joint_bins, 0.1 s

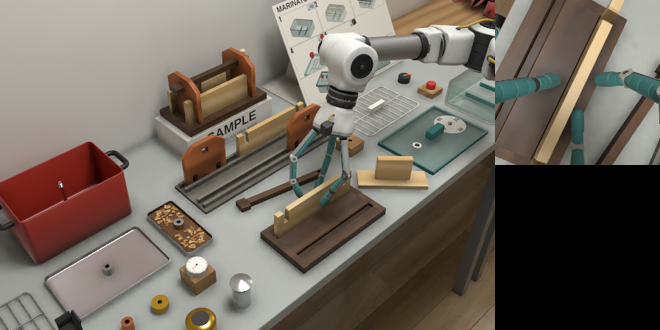R joints 82 54 -75 111 -84 79 -108, 473 -87 67, 4 37 -93, 96 -29 -8, 43, tips 0 -28 200, 24 14 200, -24 14 199. Torso joints 316. Base. Camera 64 688 865, 46 -62 -63, -82 -58 -3

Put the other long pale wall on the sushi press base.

132 127 131 124 132 133 126 64 128 128 128 128 128 128 128 128 128 128 128 128 128
